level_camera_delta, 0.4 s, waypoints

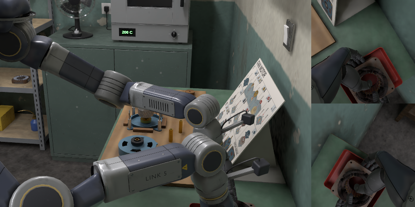R 183 573 650, 35 69 64, 4 67 -74, 58, tips 15 11 124, 21 82 125, 4 86 125, -12 83 122, -27 84 110. L 196 574 745, 20 69 -70, -22 -66 -72, 57, tips 15 -11 124, 21 -81 125, 4 -85 125, -12 -83 121, -27 -85 109. Base. Camera 643, 1 39 92, 100 -2 0

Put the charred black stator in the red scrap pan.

R501491526509497497485t500500500i500491500m501468491r502480496l500500500 L494494474491503500485t500500500i500511499m501531490r501516497l500500500 B500500500
